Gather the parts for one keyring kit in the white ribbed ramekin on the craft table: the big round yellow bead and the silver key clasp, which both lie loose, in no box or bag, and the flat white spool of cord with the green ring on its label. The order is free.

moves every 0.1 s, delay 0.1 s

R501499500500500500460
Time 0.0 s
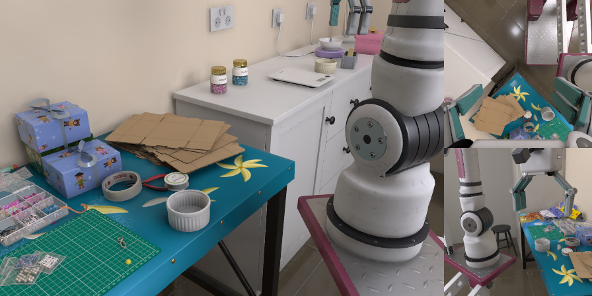C527 R571537478500600500512500401120e570463391

R493502497500503500500
R481508493500507500500
R468515489500511500500
R460519486500515500500
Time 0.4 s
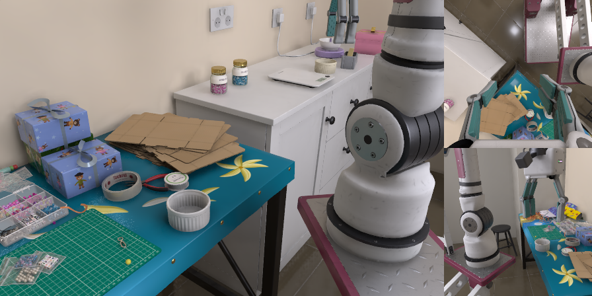C527 R563541476501600500502500400080e571462390

R457520486500518500500
R457519486500519500500
R460518486500519501500
R463517487500519501500
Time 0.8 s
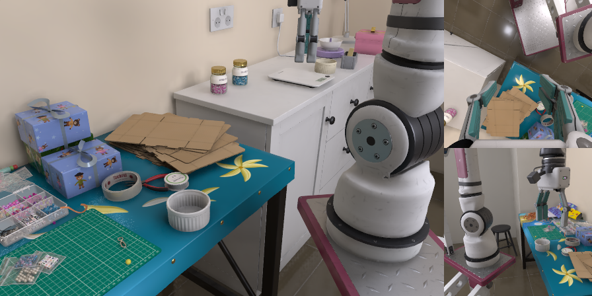C527 R544551470501600500475501403080e569462390

R464517487500519501500
R463517488500520501500
R465516488500520500500
R466515489500519500500
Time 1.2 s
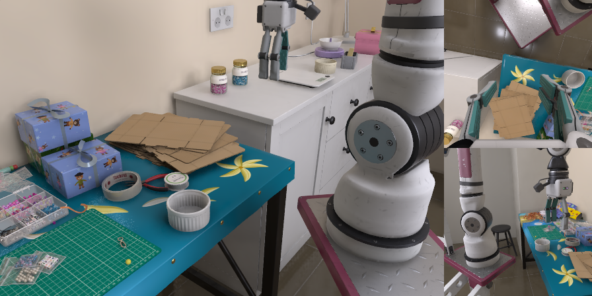C527 R528559465501600500447501415080e565463393

R467516489500519501500
R466517488500519501500
R467516489500519501500
R467516489500519501500
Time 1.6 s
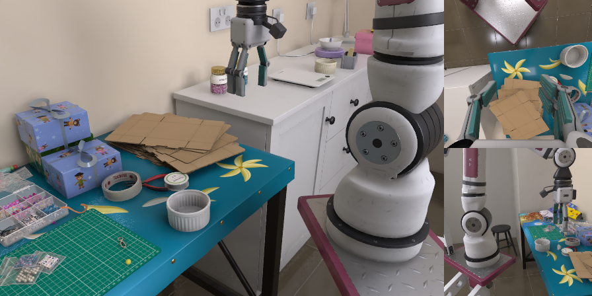C527 R512567460501600500425501434080e558464397

R467518489500519501500
R467519489500519500500
R467519489500519500500
R466521488500519501500
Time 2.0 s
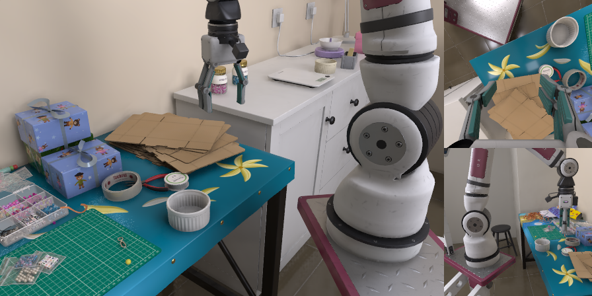C527 R497576455501600500409501458080e548466403

R465524488500519501500
R465526489500519501500
R466531489500519501500
R467535489501519501500
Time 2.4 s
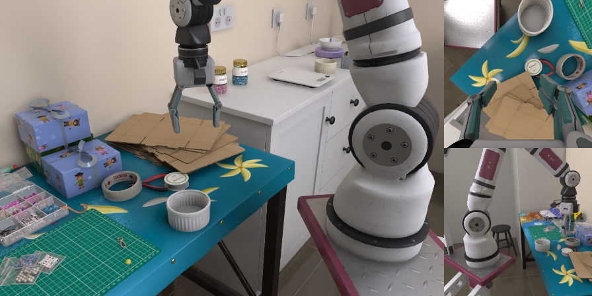C527 R481588450500600500401500486080e534471407

R475535491501516500500
R485532495500512500500e474516510
R493522498500508501500
hold
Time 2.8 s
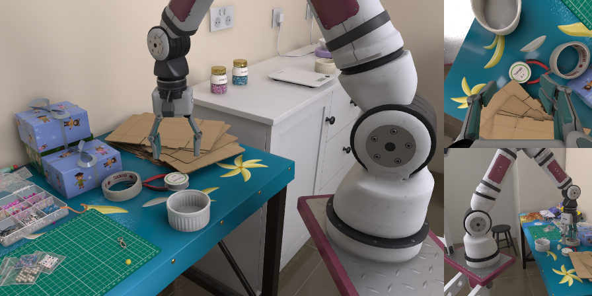C527 R473603448501600500400501505080e522478411

hold
hold
R501499500
R501502500500500500493
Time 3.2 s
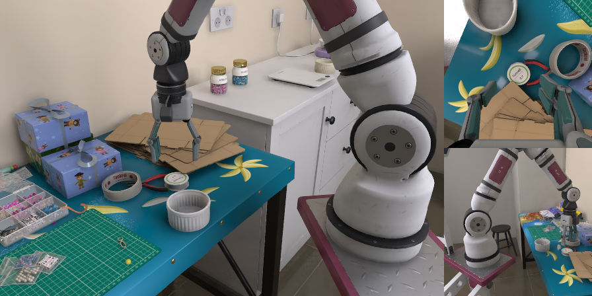C527 R473603448500600500400500506080e522478411

R501514498
R500526497
R500528498
R501521499
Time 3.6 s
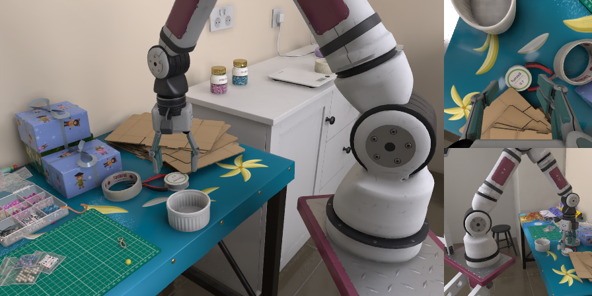C527 R473613447501600500400501506073e516482414

R502510500
R501502500
hold
hold
hold
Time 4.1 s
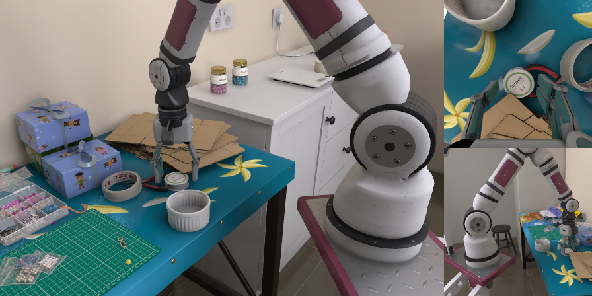C527 R473616447500600500400500506073e514484415

hold
R501497499
R502496499
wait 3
R500499500
R500500500
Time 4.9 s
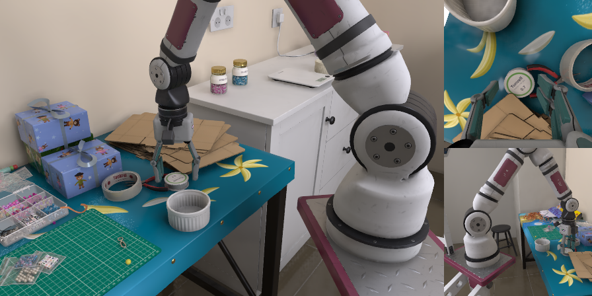C527 R473615447500600500400500506073e515483415

hold
hold
hold
R501498500500500500483
hold
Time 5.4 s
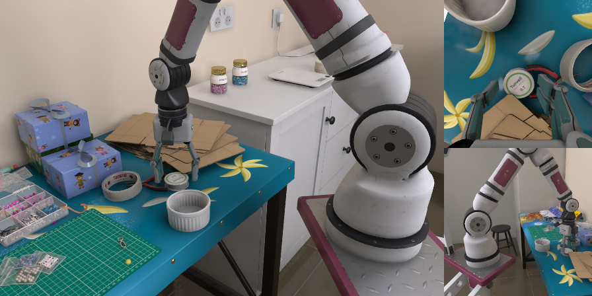C527 R473616447500600500400500506073e515484415

hold
hold
R506498496
R514498490
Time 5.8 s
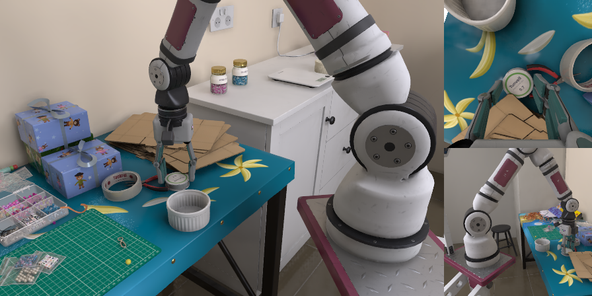C527 R473616447500600500400500506058e515483414

R516493488500500501497
R510483492
R505473495500499500500
R503467494500497499500
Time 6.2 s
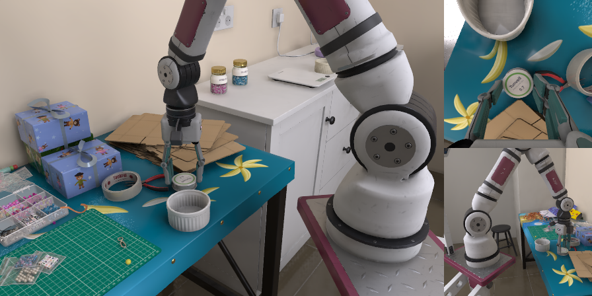C527 R478611443500600500400500505058e521478410

R504470483500494499500
R506478468500490500500
R508487455500488500500
R509495451500488500500
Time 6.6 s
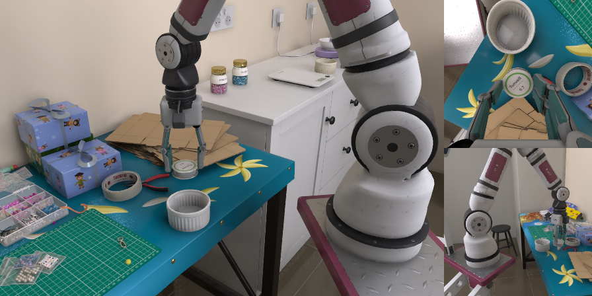C527 R480600433500600501400500494058e530471401

R508499454499490500500
R507500461499492500500
R505500474500495500500
R502499489500498500500
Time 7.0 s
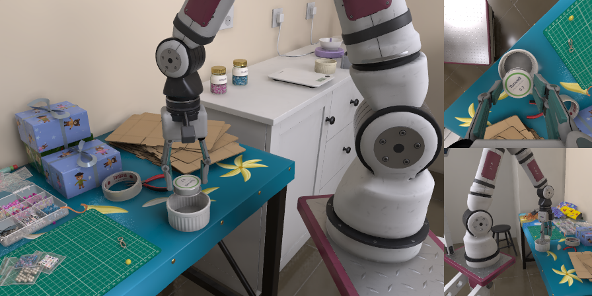C527 R483600414500600500402500480058e533469395

hold
hold
R501511500
R502522500
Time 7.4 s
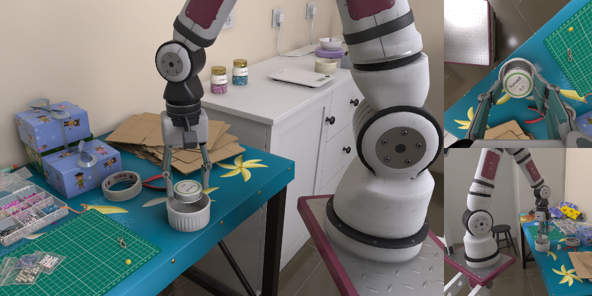C527 R482601413500600501402500479058e532470395

R502516501
R501503501
hold
hold
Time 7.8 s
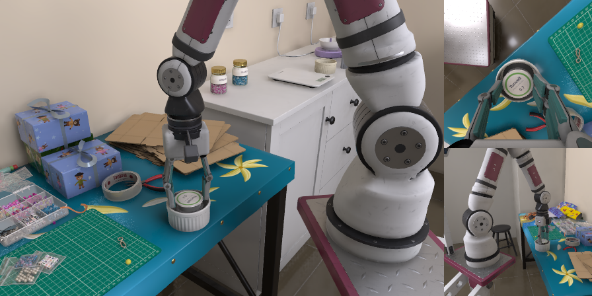C527 R483607413500600500402500479058e528472396

R501498500500500500508
R501497500
hold
R500495500
R496488497500498500500
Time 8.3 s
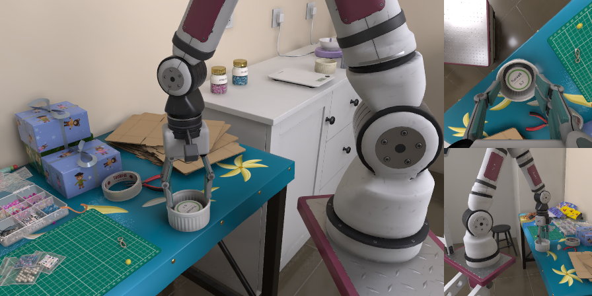C527 R483607413500600500402500479066e529471396

R490482493500496500500
R478483486500494500500
R468487480500492500500
R462493476500490500500
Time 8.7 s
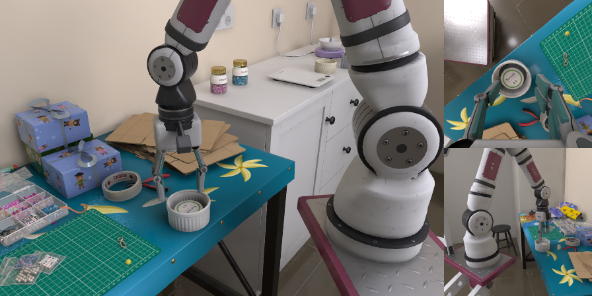C527 R475601408500600500404500472066e528471393

R460497474500489500500e477510498
R461502475500489500500e474513498
R464506478499490501500
R474512483499492501500
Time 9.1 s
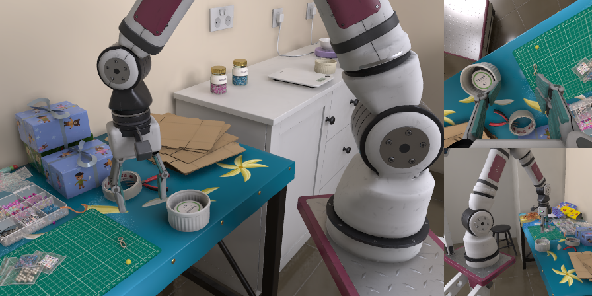C527 R460600399501600501409501459066e520475392

R484515489500495501500
R494510495
hold
hold
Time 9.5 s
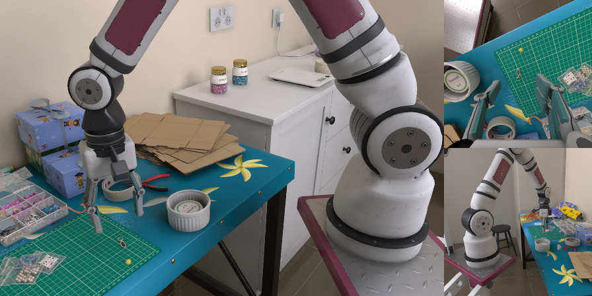C527 R452606393500600501413500452066e512480391

hold
R501510499500500500460
R502521498500499500460
R502524499500499500460
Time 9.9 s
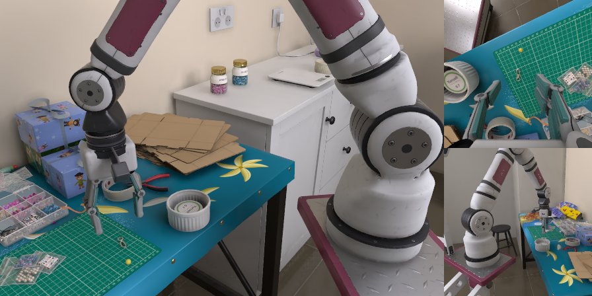C527 R452609393500600500413500451051e509482391

R502520500500500500479
R501514500
R501509500
hold
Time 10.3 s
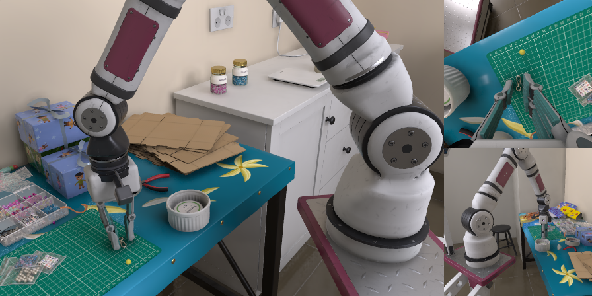C527 R452618393501600500413501451018e504486391

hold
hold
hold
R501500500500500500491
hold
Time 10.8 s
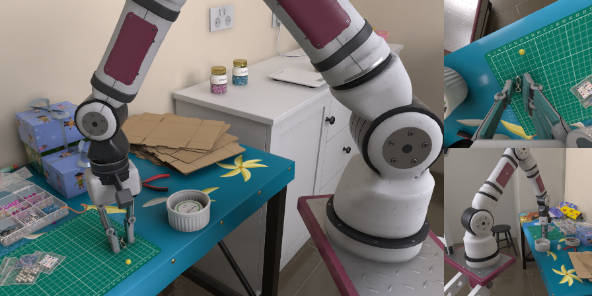C527 R452619393500600500413500451018e504486391

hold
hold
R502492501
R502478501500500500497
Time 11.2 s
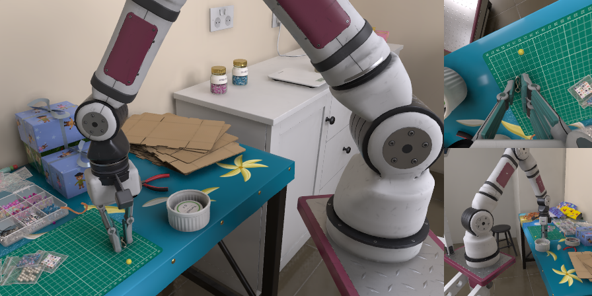C527 R452618393500600500413501451011e505486391

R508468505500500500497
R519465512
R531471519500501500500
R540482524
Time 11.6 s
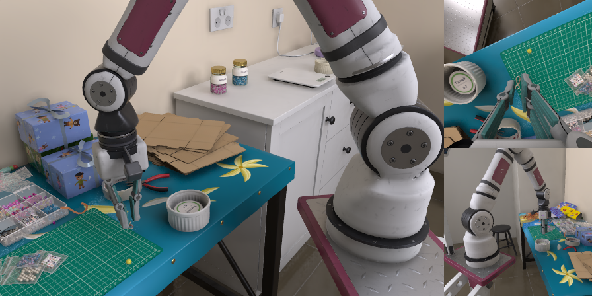C527 R460605398500600500413500451006e518477392

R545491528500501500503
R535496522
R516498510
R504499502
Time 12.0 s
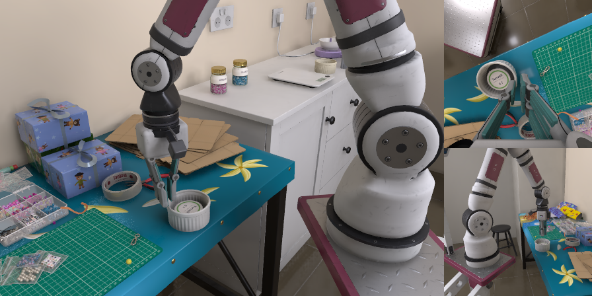C527 R474603406500600500412500452009e527472395

hold
R500498500500500500530
R495500496500506500500
R489502491500513500500
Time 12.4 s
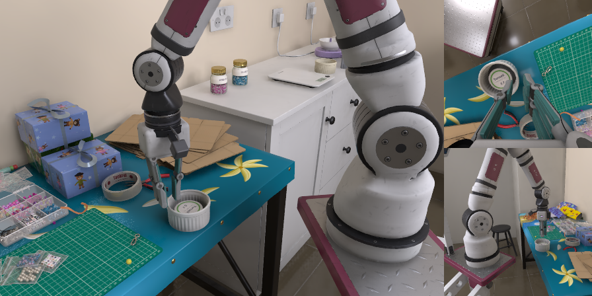C527 R473603406500600500411500455039e526472395

R486503489500517500500
R487502491500518500500
R488501491500518500500
R488501491500517500500
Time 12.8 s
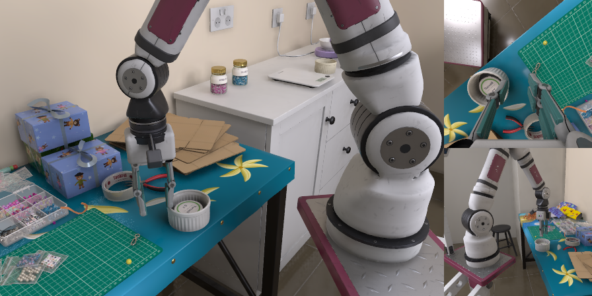C527 R467605402500600500403500477039e522474392

R488502491500517501500
R488502491500518501500
R487502490500518500500
R485502490500517500500
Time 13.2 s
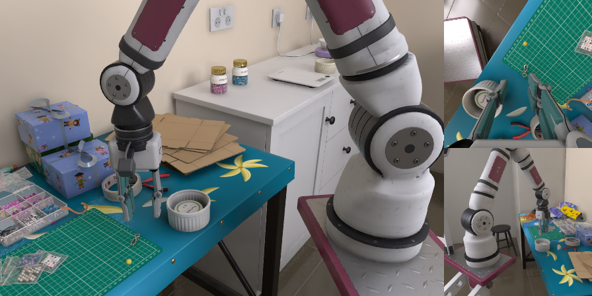C527 R461606397500600500400500508039e516477387

R490501493500511500500
hold
hold
R501499500
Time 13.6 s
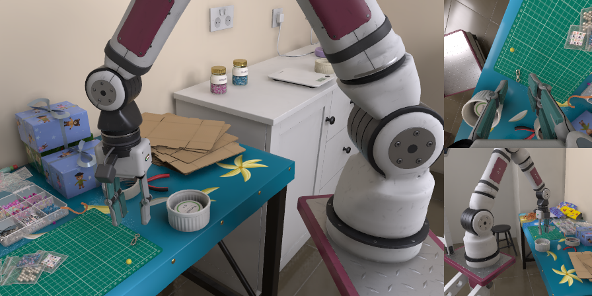C527 R458607395500600500402500518039e514478385

hold
hold
R502509500500500500480
R502519500
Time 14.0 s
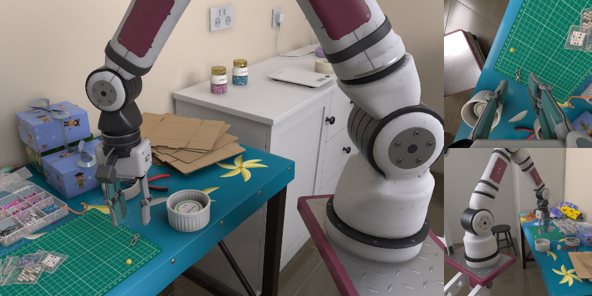C527 R458609395500600500402500517034e513479385

R501522500
R501518500
R501513500
R501508500
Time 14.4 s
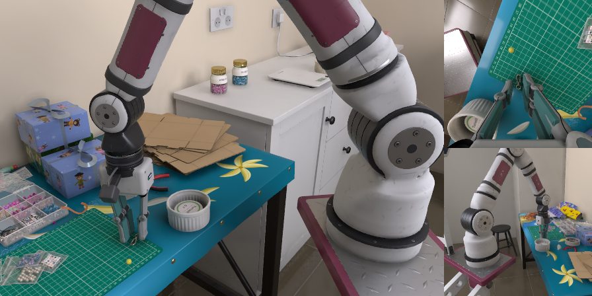C527 R458618395501600500402501517019e507484386

R501503500
hold
hold
R501500500500500500491
hold
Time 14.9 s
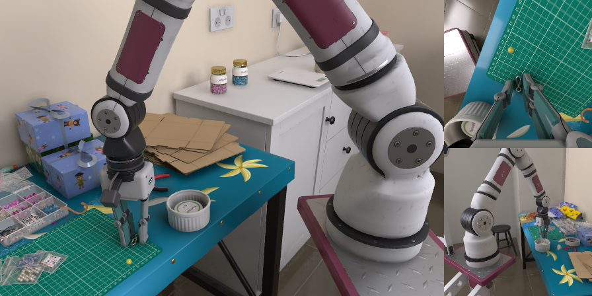C527 R458619395500600500402500517018e507484386

hold
R501500500500500500496
R501493500
R501482501
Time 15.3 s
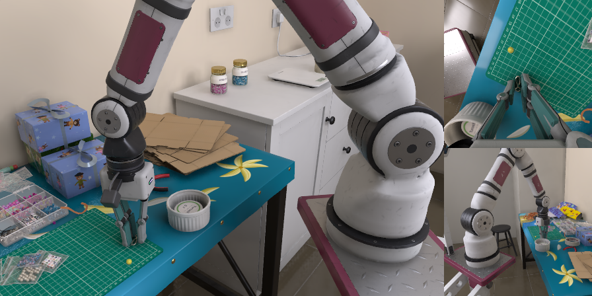C527 R458619395500600500402500517012e507484386

R505471504
R512466508
R522470513
R533480520
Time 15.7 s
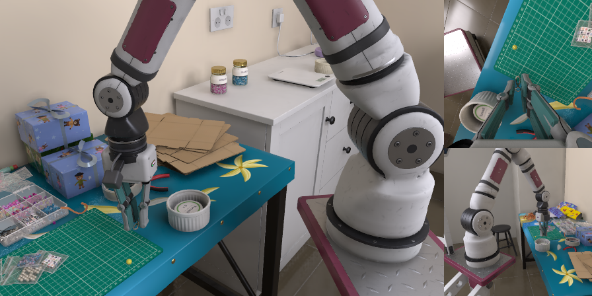C527 R462607398500600500402500517012e518476387

R538489524
R540496525
R537499523
R530500519
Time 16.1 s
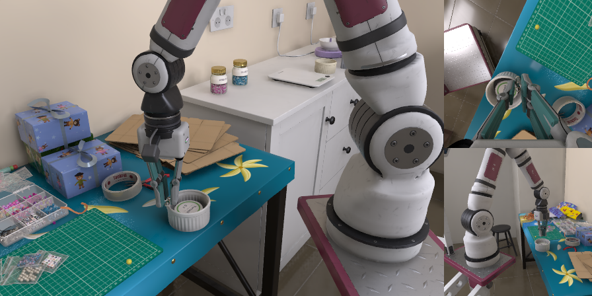C527 R476603406500600500402500517012e527472390

R519500512
R509499506
hold
hold
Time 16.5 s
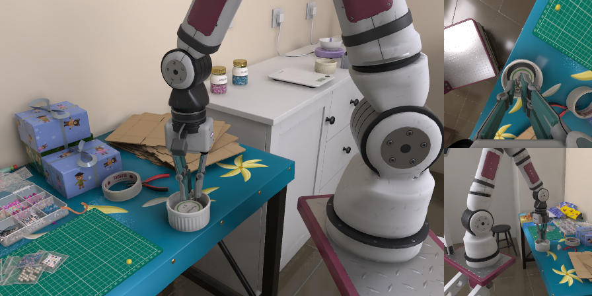C527 R485604412500600500402500517012e531470392

hold
hold
R501507499
R501516499
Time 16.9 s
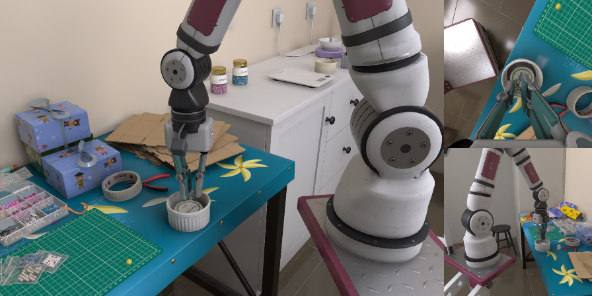C527 R485604412500600500402500517012e530470393

R501518500
R501514501
R501507500
hold
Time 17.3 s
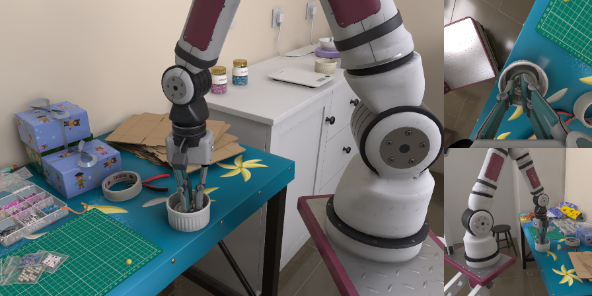C527 R485612412500600500402500517012e524473394

hold
hold
hold
hold
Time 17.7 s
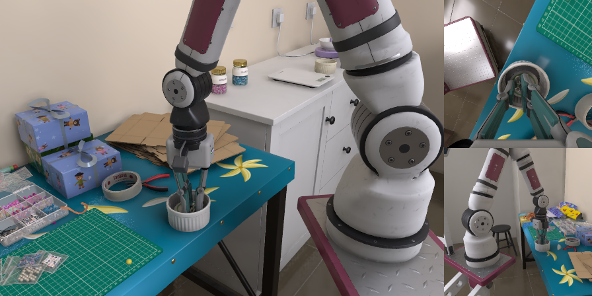C527 R485612412500600500402500517012e524473394

hold
hold
R501498500500500500510
hold
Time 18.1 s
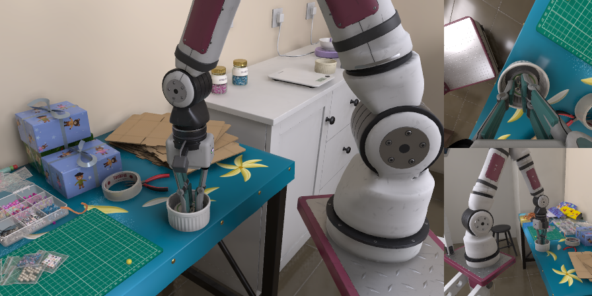C527 R485612412500600500402500517012e524473394

R500495500
R500485500
R498475497
R490477487
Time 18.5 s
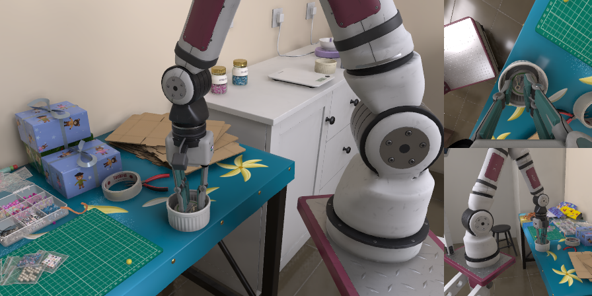C527 R485608412500600500402500518022e529471392

R480484477e503498491
R472494467
R466501460
R464506458
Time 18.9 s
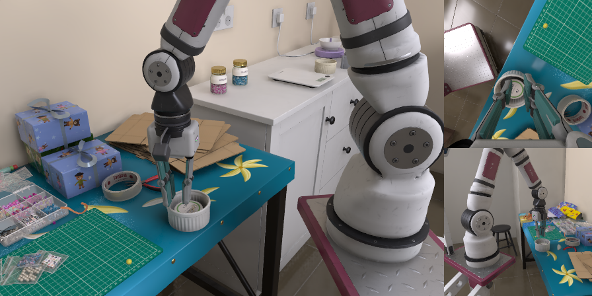C527 R475603400500600500402500517022e525472387

R465507459
R470506465
R477504473
R488501485
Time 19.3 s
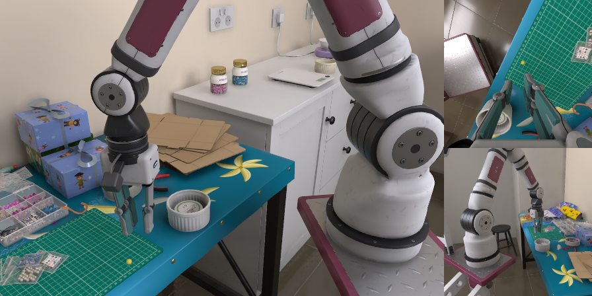C527 R460606384501600501402501517022e516478379

R497499495
hold
hold
hold
hold
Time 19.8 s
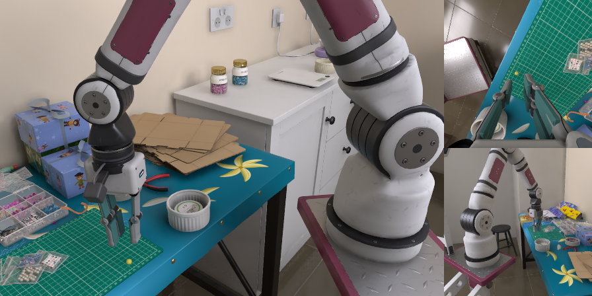C527 R458607381500600500402500517022e515478379

hold
R501498502
hold
hold
hold
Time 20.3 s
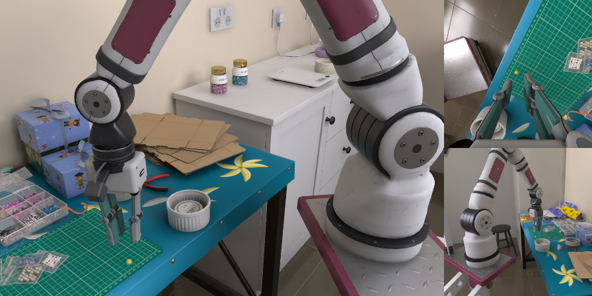C527 R458607382500600500402500517022e515478379

R502512498
R504524497
R504525498
R502519500
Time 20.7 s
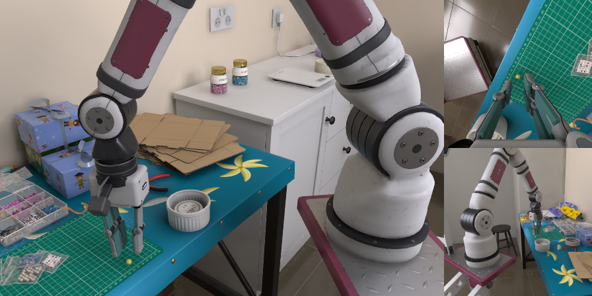C527 R459614381501600500402500517022e512481379

R501511500
hold
hold
hold
hold
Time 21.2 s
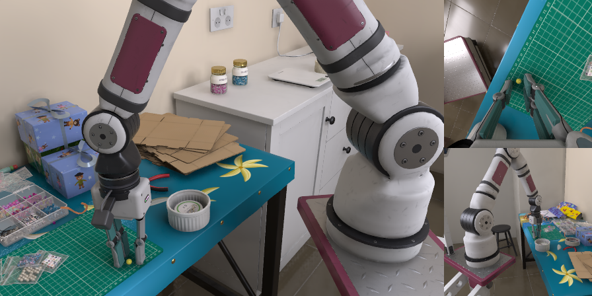C527 R459618381500600500402500517022e508483378

hold
R500498500
hold
hold
hold
R501498500500500500486
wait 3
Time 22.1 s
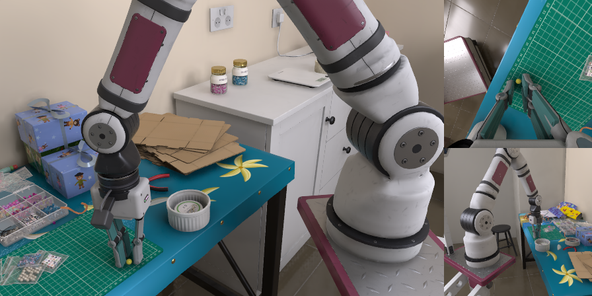C527 R459618381500600500402500517009e508483378

R501491500
R501478501
R506468508
R515467520
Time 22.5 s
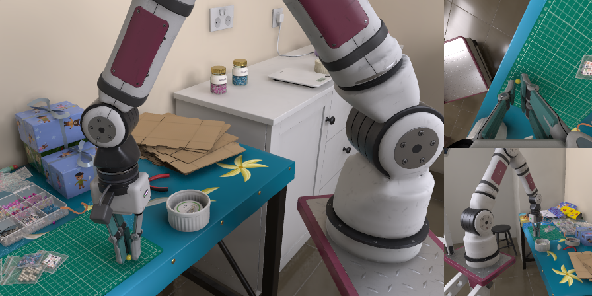C527 R459612381500600500402500517009e514479379

R523474531
R529485538
R532493543
R533498544
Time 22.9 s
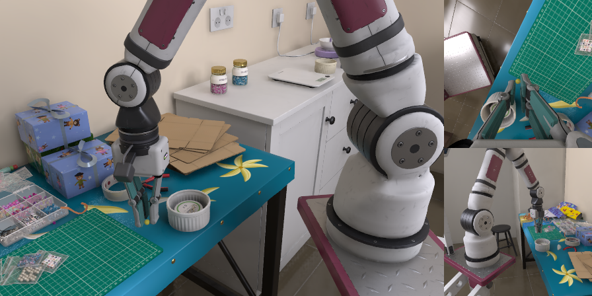C527 R470603395500600500402500517009e525472386

R530500539
R524500532
R517499522
R507499510
